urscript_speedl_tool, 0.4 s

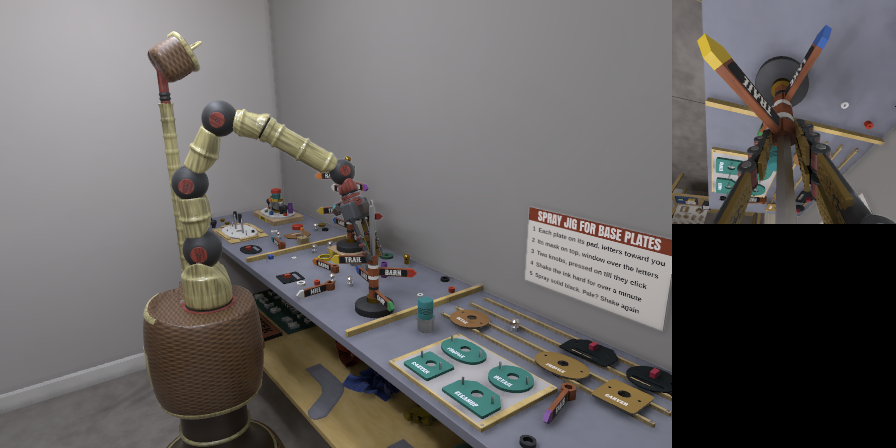R 90 563 1553, 30 92 -23, 63 -1 78, 30. Base. Camera 761, -1 28 96, 100 5 0

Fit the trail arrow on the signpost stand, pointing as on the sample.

speedl(in_tool([0.004, -0.001, 0.010, 0.00, 0.00, 0.00]), a=5)
rq_move(169)
set_base([0.000, 0.000, 0.000])
